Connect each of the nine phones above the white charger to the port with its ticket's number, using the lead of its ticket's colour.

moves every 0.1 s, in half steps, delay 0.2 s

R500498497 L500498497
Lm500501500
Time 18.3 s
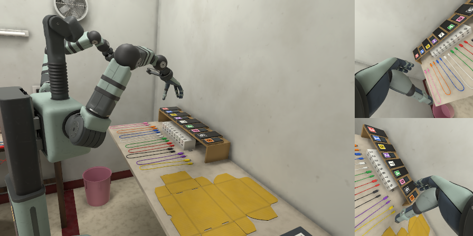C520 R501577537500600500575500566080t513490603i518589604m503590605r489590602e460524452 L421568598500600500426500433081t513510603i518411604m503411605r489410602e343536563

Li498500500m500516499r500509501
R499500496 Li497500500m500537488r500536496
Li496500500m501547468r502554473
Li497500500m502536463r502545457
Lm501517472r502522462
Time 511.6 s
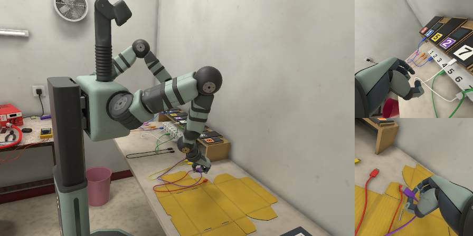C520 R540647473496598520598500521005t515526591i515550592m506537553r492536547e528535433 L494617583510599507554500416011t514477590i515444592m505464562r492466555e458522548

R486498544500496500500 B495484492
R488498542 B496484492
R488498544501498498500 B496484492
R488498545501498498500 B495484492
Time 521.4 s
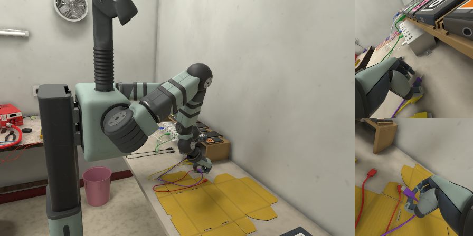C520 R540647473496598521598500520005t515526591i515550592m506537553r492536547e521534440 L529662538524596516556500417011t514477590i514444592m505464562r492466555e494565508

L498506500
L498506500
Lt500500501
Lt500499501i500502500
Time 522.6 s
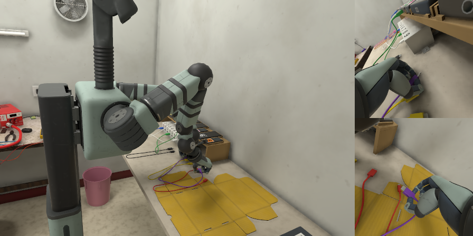C520 R540647473496598521598500520005t515526591i515550592m506537553r492536547e522534441 L529665538525596516556500417004t515473591i515450592m505464562r492466555e494568509

L485498503i501503499r500500497
L474498509t500498500i500502500m500500497
L463498512m500500497r500500498
L456496513500498500500r500499498
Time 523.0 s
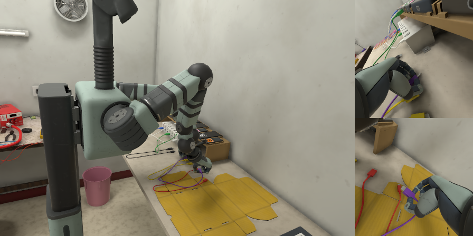C520 R540647473496598521598500520005t515526591i515550592m506537553r492536547e522534441 L528665538524596516556500417003t515473590i516451591m506463560r492466553e494568510

L461498510t500497499i501503499
L474498507t500498499i500502499
L485498503t500499500i500501500r500501501
Lt500501500i500499500m500500501
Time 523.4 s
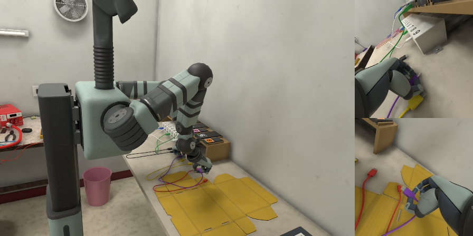C520 R540647473496598521598500520005t515526591i515550592m506537553r492536547e522534441 L520665541524596516557500418003t515473590i515451592m506463557r492465551e493564515

Li500499500
Lt500501500i500499500
Lt500502500i500499500
Lt500504500i500497499
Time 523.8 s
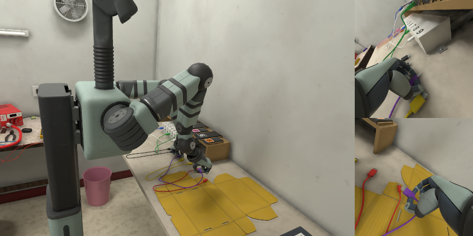C520 R540647473496598521598500520005t515526591i515550592m506537553r492536547e522534441 L518665541524596516557500418005t515474590i515450592m506463557r492466551e492564516

Lt499506500i499494499m500500501r500500501
Lt499506500m500500503r500500502
Lm500500503r500500503
L498498500500498500500t499502500m500500503
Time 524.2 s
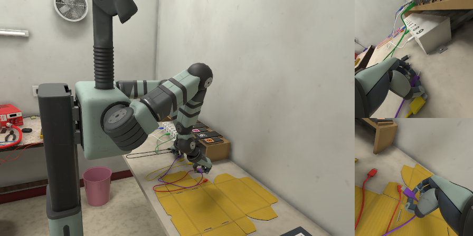C520 R540647473496598521598500520005t515526591i515550592m506537553r492536547e522534441 L518665541524596516557500418010t515478590i515447591m506463558r492466552e492564516

L497490497497498503500t500499500r500500502
L495484497494500509500t500498500
L486484491491500514500t500497500m500500501
L479488485488500516500t500497500
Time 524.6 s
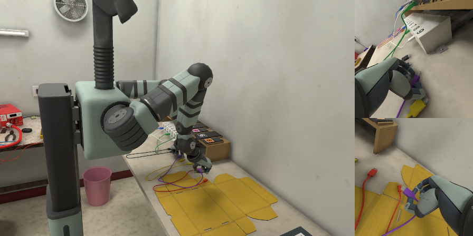C520 R540647473496598521598500520005t515526591i515550592m506537553r492536547e522534441 L518665541524596516558500418015t514482590i514444591m506464561r492466554e492563516

L478492487491500514500
L484494490494500511500
hold
hold
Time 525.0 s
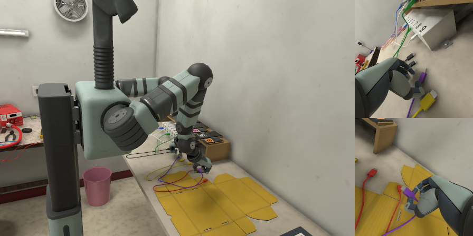C520 R540647473496598521598500520005t515526591i515550592m506537553r492536547e522534441 L514662539512599509558500418012t514478590i514444591m506464562r492466555e492560517

hold
L500500500500488498500
L504500499503474497500
L509500498505470495500
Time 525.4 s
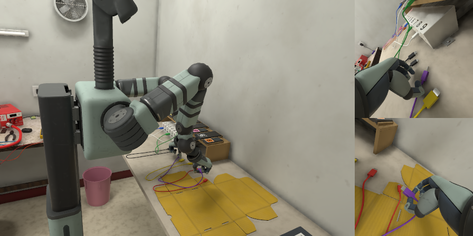C520 R540647473496598521598500520005t515526591i515550592m506537553r492536547e522534441 L514662538510599507558500418012t514478590i514444591m506464562r492466555e492560517

L509500498505470495500
L507502497505470495500
L502506498505472495500
L500510500503480497500
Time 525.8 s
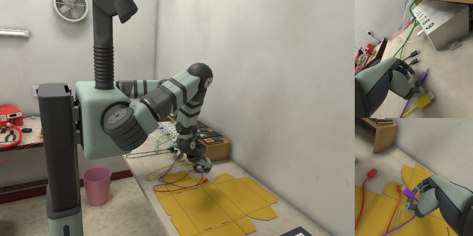C520 R540647473496598521598500520005t515526591i515550592m506537553r492536547e522534441 L515662538511599511571500430012t514478590i514444591m506464562r492466555e493564515

L498512500
L498510500502498500500
L498508500
L498506500
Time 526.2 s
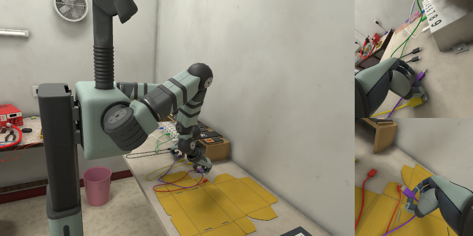C520 R540647473496598521598500520005t515526591i515550592m506537553r492536547e522534441 L516664538511598516583500444012t514478590i514444591m506464562r492466555e493568514

hold
L496504499
Lt500499500i500501500
Lt500496500i501505500
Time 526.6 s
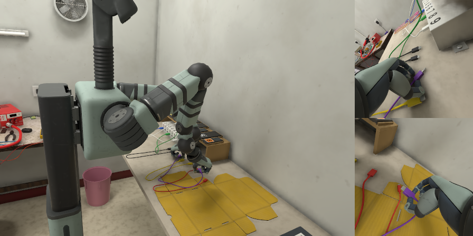C520 R540647473496598521598500520005t515526591i515550592m506537553r492536547e522534441 L516665538511598517583500444011t515478590i514444591m506464562r492466555e493570513

hold
Lt500496500i501505500
Lt499497500i500505500
L498502498500500500500t499498500i500505500
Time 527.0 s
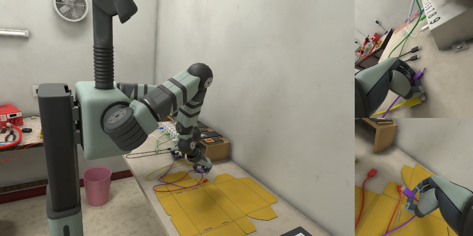C520 R540647473496598521598500520005t515526591i515550592m506537553r492536547e522534441 L516666538511598517583500444008t515476590i515447591m506464562r492466555e493570513

Lt499498500i500505500
Lt499501499i500501499
Lt500498499i501503498m500500498r500500498
Lt500497498m500500497
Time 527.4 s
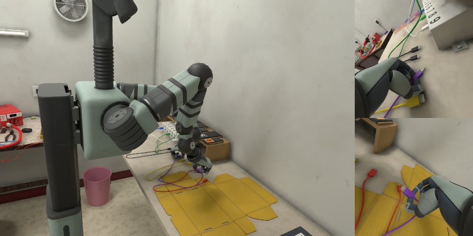C520 R540647473496598521598500520005t515526591i515550592m506537553r492536547e522534441 L516666538511598517583500444003t515473590i515451592m506464562r492466555e493570513

L496500499t501496499i501504499r500500497
Lm500500497
Lt500496499i500504499m500500497r500500498
Li500504498r500500498
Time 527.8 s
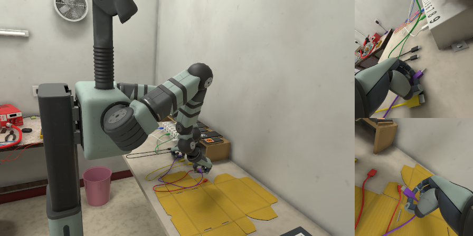C520 R540647473496598521598500520005t515526591i515550592m506537553r492536547e522534441 L516666538511598517583500444003t515473589i516452591m506464560r492466553e493570513

Lm500500497r500500498
hold
Lt501496499m500500497r500500498
hold
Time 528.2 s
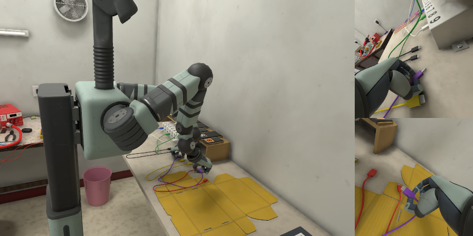C520 R540647473496598521598500520005t515526591i515550592m506537553r492536547e522534441 L516666538511598517583500444003t515473590i515452591m506464557r492466551e493570513

hold
L498482500t501491497i501508496m500499500r500499499
L498464500t502486494i503512493
L498446500500504500500t501489495i502510494m500499499e499448496
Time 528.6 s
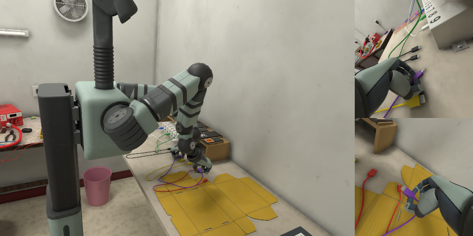C520 R540647473496598521598500520005t515526591i515550592m506537553r492536547e522534441 L516666538511598517583500444003t515473590i515452591m506463554r492466549e493570513

L496436499500510500500t501493497i502507496r500499499e495432495
L498438500500522500500e492438500
R497496497500502500500 L500448498500532500500i501507496
R497486495500514500500 L504454499500536500500r500499499
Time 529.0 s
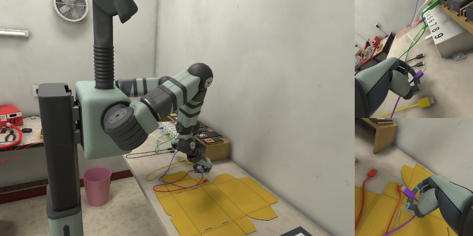C520 R540647473496598521598500520005t515526591i515550592m506537553r492536547e522534441 L516654538512598516580500439003t515473590i516452592m506462553r492465548e493559513

R494476491500528500500 L507456497500538500500
R493470486500534500500 L505456497500536500500
R493468484498536498500t500516493 L505454497500536500500
R493468484498536498500 L507456495500538500500
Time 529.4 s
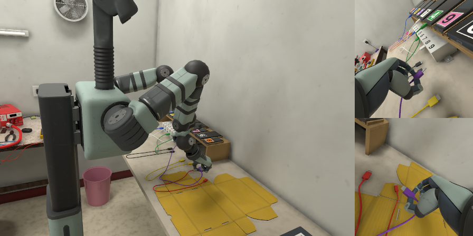C520 R540643472498598521600500506005t515526591i515550592m506537553r492536547e519532443 L518644537516598512560500420003t515473590i516452592m506462553r492464547e490547514

R493470484500536500500e490488500 L509456494500538500500
R495470485500538500500e504492489 L509456494500536500500
R496470483500538500500e498490491 L511456494500536500500
R495468485500536500500e488486497 L511456494500536500500
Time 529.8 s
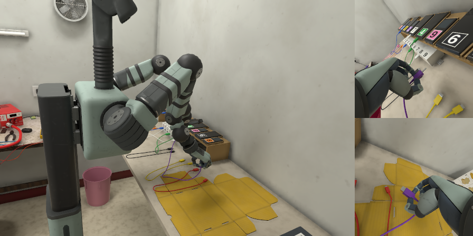C520 R539637469504598521598500483005t514526591i515550592m506537553r492536547e513528445 L520635536518598507538500407003t515473590i516452592m506462553r492464547e485536514

R493468486500536500500 L509456494500536500500
R493468486500536500500 L507456495500536500500
R495468487498536500500 L509456494500536500500
R495470487500536500500 L511456494500536500500
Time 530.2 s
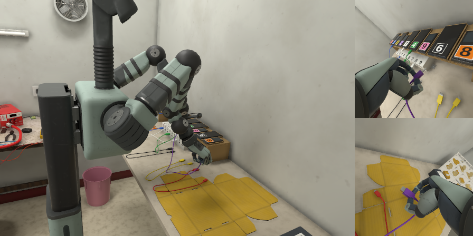C520 R538630465510598519588500452005t514526591i515550592m506537553r492536547e511524444 L523625535519598502508500400003t515473590i516452592m506462553r492464547e479526514

R495470485500536500500 L511458494500538500500
R493470484500536500500 L509456494498538500500
R493468484500536500500 L509456494498536498500
R495468487500536500500 L509456494500536498500e458482532
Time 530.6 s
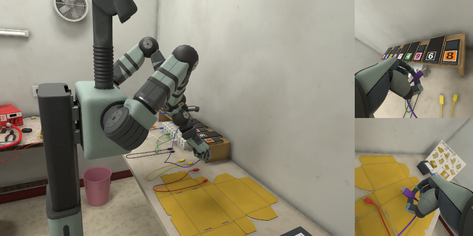C520 R537623462515598515571500430005t514526591i515550592m506537553r492536547e508521442 L526615534519598496479500402003t515473590i516452592m506462553r492464547e471518517

R495470485498536500500 L511456494500536500500e457486538
R495470485500536500500 L511456494500536500500e458488534
R495468485500536500500e491490496 L511456494500536500500
R495468485500536500500 L509458494500536500500
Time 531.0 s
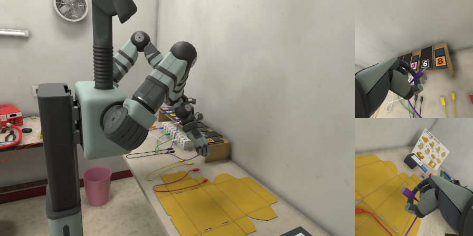C520 R536617458518598510549500413005t514526591i515550592m506537553r492536547e507518440 L528606533518598491453500412003t515473590i516452592m506462553r492464547e461513523

R493470484500536500500 L508460493500532500500
R495470485500536500500 L505476495500520500500
R495470485500536500500e490494500
R495470485500536500500e483490503 L500498498
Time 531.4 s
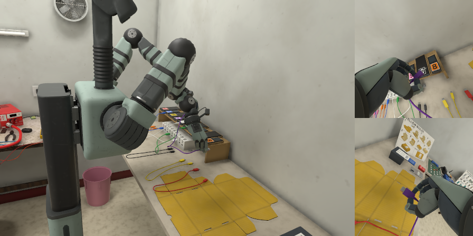C520 R535610455520598505523500403005t514526591i515550592m506537553r492536547e506516439 L530597532515598487433500426003t515473590i516452592m506462553r492464547e452510529

R495470485500536500500e477490503
R495468485500536500500e483492503
R495468485500536500500
R495470485500536500500
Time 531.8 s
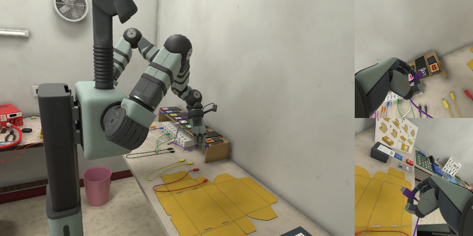C520 R535603452521598499496500400005t514526591i515550592m506537553r492536547e502513438 L531597532515598486432500427003t515473590i516452592m506462553r492464547e451510530

R495472485500534500500e494498501
R496482489500522500500t502517491e491498504
hold
hold
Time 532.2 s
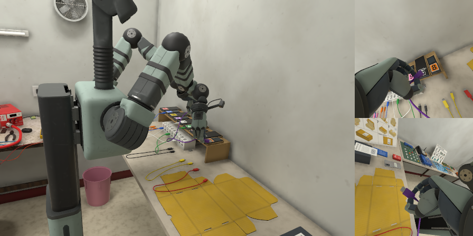C520 R534597450520598494470500405005t514526591i515550592m506537553r492536547e501512437 L531597532515598486432500427003t515473590i516452592m506462553r492464547e451510530

hold
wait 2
R501500496 L499500496
R501500494
R499500494 L499500496
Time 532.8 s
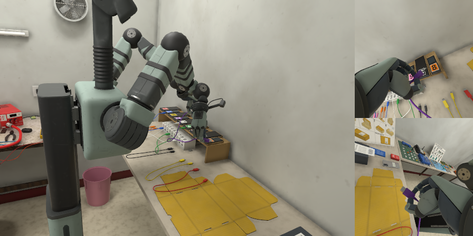C520 R534597449520598494469500405005t514526591i515550592m506537553r492536547e500512437 L531597532515598486432500427003t515473590i516452592m506462553r492464547e451510530

hold
hold
hold
hold
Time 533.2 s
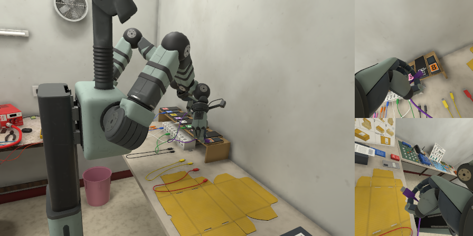C520 R534597449520598494469500405005t514526591i515550592m506537553r492536547e500512437 L531597531515598486432500427003t515473590i516452592m506462553r492464547e451510529

B502504505
B505511515
Lt502493497 B509521527
B513530538
B516538547
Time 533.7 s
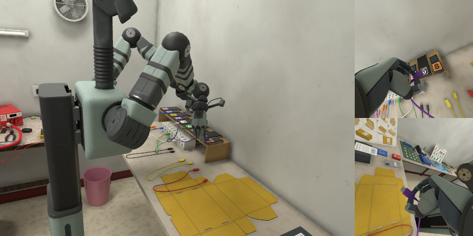C520 R534597454520598495472501404005t514526591i515550592m506537553r492536547e500512440 L528597536515598487434500425003t515473590i516452592m506462553r492464547e449510532

B518544556
B520550564
B522555570
B523558573
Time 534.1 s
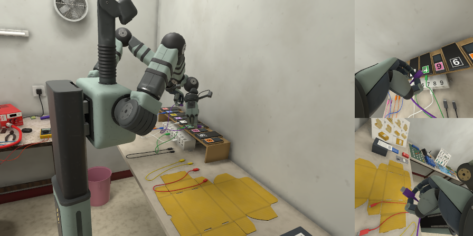C520 R529597490520598497487500401005t514526591i515550592m506537553r492536547e498512468 L510598571517598489447500415003t516473590i516452592m506462553r492464547e434510551

B523560576
B523561577
B523560576
B522558574
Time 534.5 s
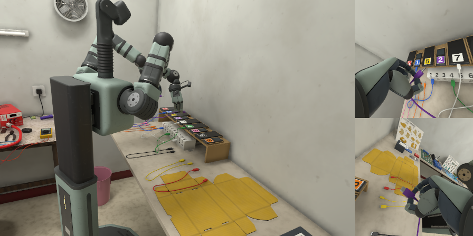C520 R511597539520598502510500401005t514526591i515550592m506537553r492536547e487512508 L475597613519598493467500406003t516473590i516452592m506462553r492464547e406510576

L500496494 B521554569
B520549563
B518544556
B515537547
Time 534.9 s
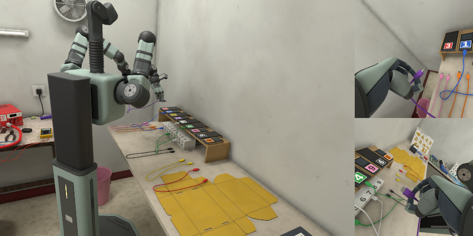C520 R483597581520598506532500405005t514526591i515550592m506537553r492536547e466511547 L431597645520598497489500401003t516473590i516452592m506462553r492464547e372510594

B512529537
B509520526
B505511515
Rt503517491i503484489
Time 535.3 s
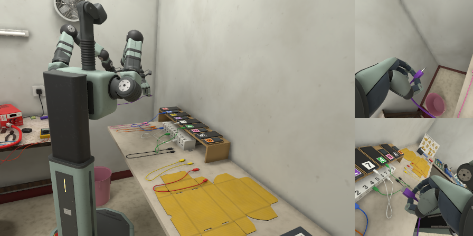C520 R462597603519598509544500410005t514526591i515550592m506537553r492536547e448511569 L402597660521598500502500400003t516473590i516452592m506462553r492464547e348510602

hold
hold
hold
L494500502500500500500
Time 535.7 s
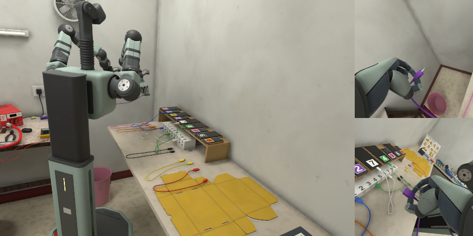C520 R460597605518598509546500411005t514526591i516550592m506537553r492536547e445511572 L399597661520598501504500400003t516473590i516452592m506462553r492464547e344510603

L496500500
hold
hold
hold
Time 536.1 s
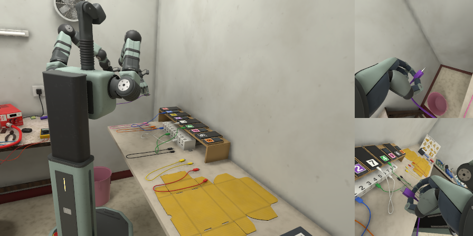C520 R459597605518598509546500411005t514526591i517550592m506537553r492536547e444512572 L399597661520598501504500400003t516473590i516452592m506462553r492464547e344510603

hold
hold
hold
hold
